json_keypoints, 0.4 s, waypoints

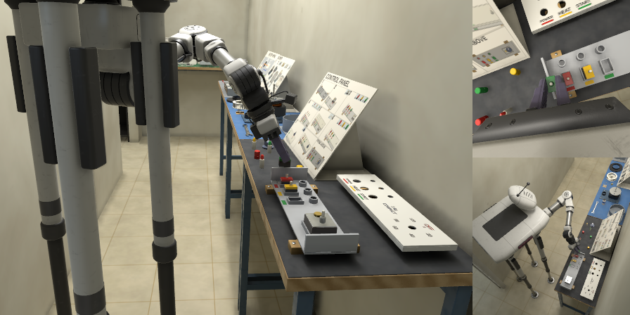R 355 -396 91, 13 -49 -86, -97 -24 -1, 17. Base. Camera -611 -528 405, 91 25 -32, 27 -96 3
{"arm": {"points": [339.9, -337.6, 194.9, 373.0, -392.0, 91.5, 337.0, -400.8, 91.3]}, "base": [0.0, 0.0, 0.000]}

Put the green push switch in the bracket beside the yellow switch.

{"arm": {"points": [237.5, -374.7, 194.4, 267.2, -429.2, 91.2, 248.4, -435.8, 91.2]}}
